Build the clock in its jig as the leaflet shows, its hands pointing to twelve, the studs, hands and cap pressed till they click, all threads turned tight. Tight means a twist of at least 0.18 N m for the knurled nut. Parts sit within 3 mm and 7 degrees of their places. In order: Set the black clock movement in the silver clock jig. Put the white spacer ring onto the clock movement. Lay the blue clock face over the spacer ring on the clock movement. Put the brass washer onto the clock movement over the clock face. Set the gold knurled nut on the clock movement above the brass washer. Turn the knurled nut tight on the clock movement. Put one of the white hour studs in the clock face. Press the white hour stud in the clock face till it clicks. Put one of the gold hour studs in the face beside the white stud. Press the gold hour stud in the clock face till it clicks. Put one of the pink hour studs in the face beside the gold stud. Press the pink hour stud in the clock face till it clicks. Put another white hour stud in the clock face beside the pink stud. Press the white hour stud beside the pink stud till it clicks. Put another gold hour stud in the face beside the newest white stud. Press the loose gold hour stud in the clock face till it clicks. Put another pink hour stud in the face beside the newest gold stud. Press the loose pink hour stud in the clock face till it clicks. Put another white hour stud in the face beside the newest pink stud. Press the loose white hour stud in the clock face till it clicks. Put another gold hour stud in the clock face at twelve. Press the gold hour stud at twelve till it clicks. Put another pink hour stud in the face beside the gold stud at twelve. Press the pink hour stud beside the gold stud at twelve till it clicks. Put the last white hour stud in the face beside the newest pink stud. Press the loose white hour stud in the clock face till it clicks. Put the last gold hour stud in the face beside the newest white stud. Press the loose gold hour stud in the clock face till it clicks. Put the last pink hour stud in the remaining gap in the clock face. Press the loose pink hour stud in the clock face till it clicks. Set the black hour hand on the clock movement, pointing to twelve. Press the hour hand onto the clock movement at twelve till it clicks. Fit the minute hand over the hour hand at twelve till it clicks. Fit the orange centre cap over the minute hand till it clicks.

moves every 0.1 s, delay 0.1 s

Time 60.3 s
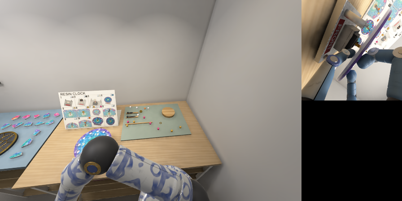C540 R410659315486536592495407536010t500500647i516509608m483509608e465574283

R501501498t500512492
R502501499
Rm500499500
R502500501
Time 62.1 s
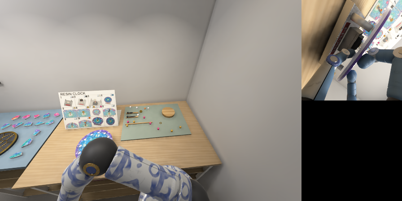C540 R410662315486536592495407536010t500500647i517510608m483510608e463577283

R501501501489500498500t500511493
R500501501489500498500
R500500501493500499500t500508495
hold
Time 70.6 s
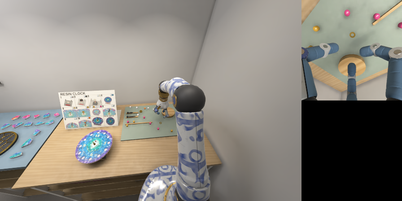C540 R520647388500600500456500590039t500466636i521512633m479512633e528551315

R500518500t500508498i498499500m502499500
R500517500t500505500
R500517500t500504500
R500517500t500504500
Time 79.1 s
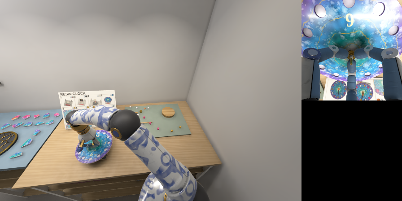C540 R408657333500600500409500541013t500484633i513507633m488507631e479568304

R500502500
R500504500
R500505500t500504497i496496497m503497499
R500506500t500503498i497497498m502498500
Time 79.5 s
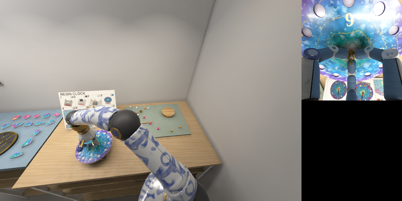C540 R407657333499600500409499541013t500484633i512508633m489507630e478568304

Rt500501499i499499499m500499501
Rt500499500i500501500m499500501
Ri501501500m498501501
Rt500497500i502502500m498502500
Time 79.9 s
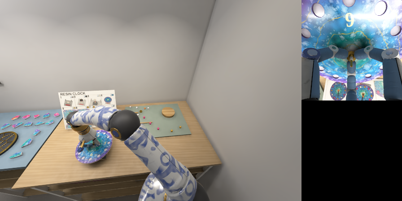C540 R408658333500600500409500541014t500483632i512507632m488506631e478568304

Rt500497500i503502500m498502500
R500500500t500497500i503502500m497502500
Ri503502500m498501501
Rm498501501
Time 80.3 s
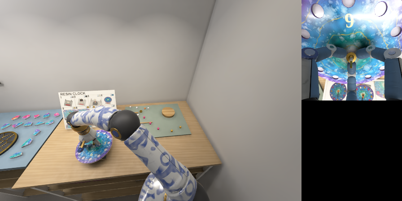C540 R408658333500600500409500541021t500480633i515510632m485509631e478568304

hold
Rt500501500i501500500m499501501
Rm499501501
hold
R500498500
R500489500
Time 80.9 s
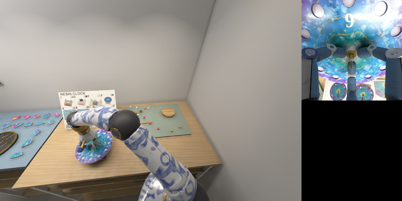C540 R408658333500600500409500541023t500480633i517510632m483510632e478568304

R500479500
R501474500
R500476500
R500485500
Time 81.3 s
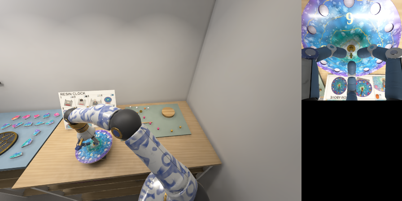C540 R408651333499600500409500541023t500480633i517510632m483510632e480566303

hold
R500499500
hold
R500498500
R500488500
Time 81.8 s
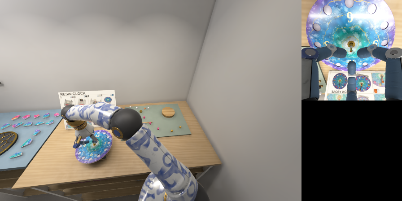C540 R408647333500600500409500541023t500480633i517510632m483510632e480565302

R500479500
R501483500
hold
hold
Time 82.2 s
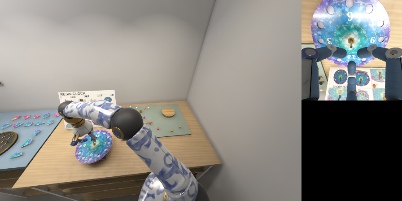C540 R408641333500600500409500541023t500480633i517510632m483510632e481564302

hold
hold
B500504500
B500511500
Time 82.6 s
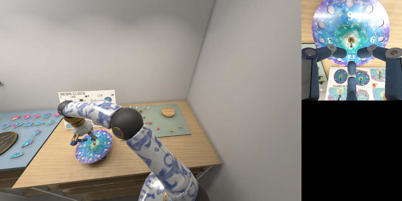C540 R408641333500600500409500541023t500480633i517510632m483510632e481564302

B500520500
B500527500
B499533500
B499538500
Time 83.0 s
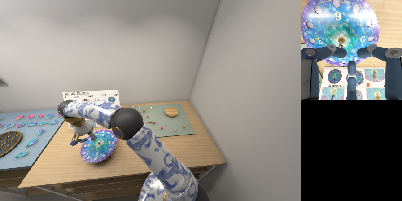C540 R408641333500600500409500541023t500480633i517510632m483510632e483564302

B499542500
B500544500
B500544500
B500543499
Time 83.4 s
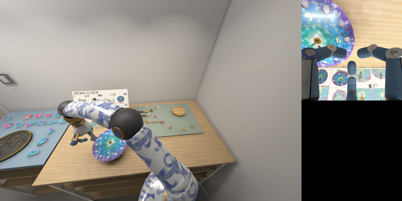C540 R408641333500600500409500541023t500480633i517510632m483510632e484564302

B499541499
B499536500
B499531500
B500524500
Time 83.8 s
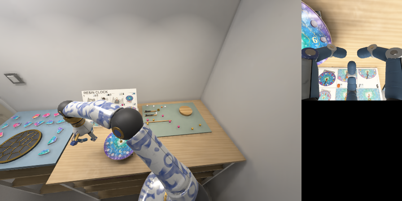C540 R408641333500600500409500541023t500480633i517510632m483510632e483564302

B500517500
B500509500
hold
hold
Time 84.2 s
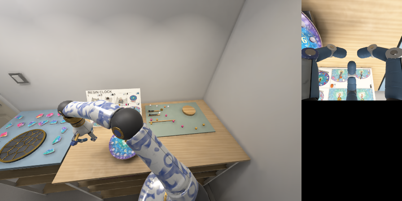C540 R408641333500600500409500541023t500480633i517510632m483510632e481564302

hold
hold
Rt500499501i501500501m499500501
Rt500491507i508504507m492505507
Rt500475514i525514515m475514515
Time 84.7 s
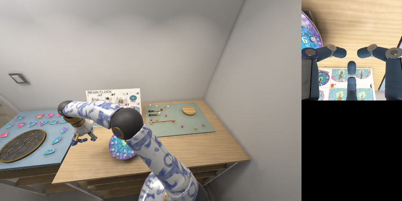C540 R408641333500600500409500541025t500480633i518510633m483510633e481564302

Rt500452515i541524515m458524515
Rt500454507i540523507m459523507
Rt500464499i531518499m469518499
Rt500482497
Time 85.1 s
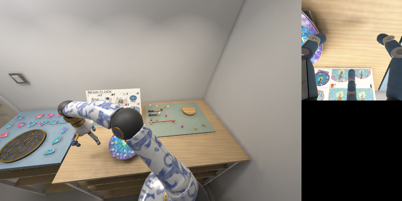C540 R408641333500600500409500541122t500430649i559534649m440534649e481564302

hold
hold
R503490502t500507500i498499500m502499500
R508482504500501500500t500514500i492496500m507496500
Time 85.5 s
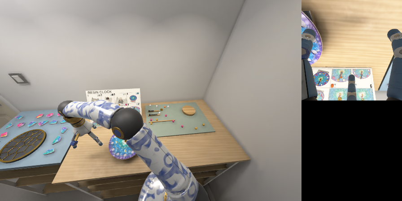C540 R408641333500600500409500541142t500418647i571541647m430540647e481564302

R520485510500504500500i490494500m510495500
R530494517500508500500t500508499i491495499m509495499
R536500521500509500500t500505499i491495499m509495499
R537502521500509500500t500504500i491494500m509495500
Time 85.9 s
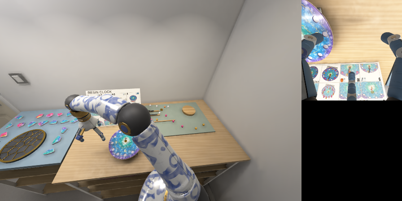C540 R417636339499600500412499548120t500433647i559534647m441534647e487559302

R536503520500508499500t500505500i490494500m510494500
R537503521500508499500t500506500i489494500m510494500
R538503522500508500500t500507500i490494500m510494500
R538503521499509500500t500508500i490494500m510494500
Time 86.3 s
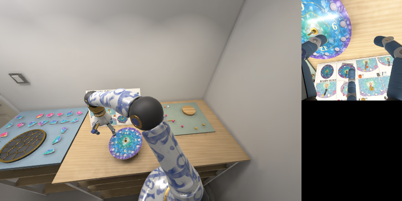C540 R433637347499600500419499558097t500440647i547527647m453528647e496553303

R536504520499509499500t500508500i490494500m510494500
R536504521500508499500t500508500i490494500m510494500
R536503521500508500500t500508500i490494500m510494500
R537503521500509500500t500509500i489494500m511494500
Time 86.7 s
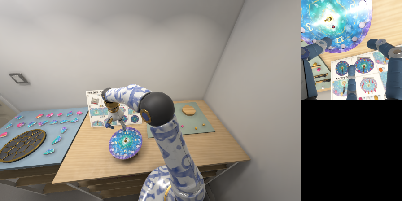C540 R448639356499600500426500568072t500450647i535520647m464521647e503550304

R537503521500509499500t500512500i489494500m511494500
R536504520500508499500t500512500i495498500m505497500
R537504521500508500500t500512500i495497500m505497500
R537503521500508500500t500512500
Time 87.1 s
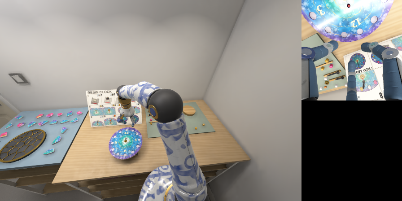C540 R464641365500600500436500577048t500463647i525515647m474515647e509549305

R537503521501509499500t500510497i486491494m515491494
R537503521501509499500t500501500i499500500m501499500
R536504520500508500500t500504499i496498499m504498499
R537504521500508500500t500500501i506504502m494503502
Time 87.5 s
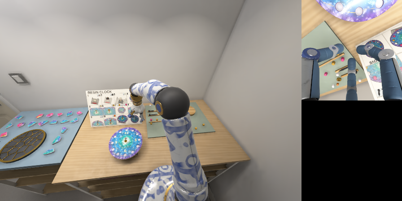C540 R480642374500600500446500584030t500472646i518511645m482510645e514549308

R536505523500509500500t500501501i504502501m496502501
R534505524500509500500
R533506525500509499500i502501501
R532507527500509499500
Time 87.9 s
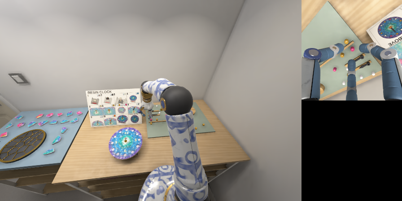C540 R495644384499600500457500590036t500473647i522513646m478513646e519551313

R529508529501508500500
R528509530501508500500
R526510531500509500500
R524511532500509500500
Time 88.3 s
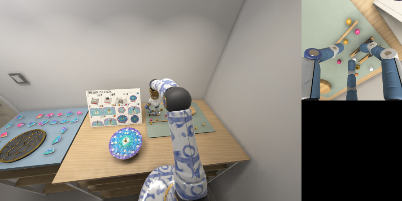C540 R507648397500600499469500595037t500473647i523513647m477513646e522557321

R522512534501509499500
R521512534501509499500
R520512534501508500500
R520512535501508500500
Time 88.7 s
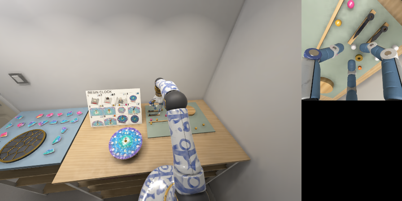C540 R516653411500600499482501598037t500473647i523513647m477513646e524569332

R519514535501509500500
R517516532501508500500
R511517521501505500500
R506516510
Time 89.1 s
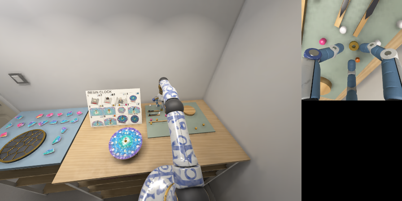C540 R524659425500600499494501600037t500473647i523513647m477513646e527588344

R502509503
R500503501
hold
hold
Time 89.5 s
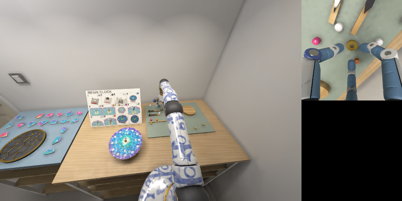C540 R525663427500600500494500600037t500473647i523513647m477513646e528594346

R500509500
R499517500
R499518500
R500513500
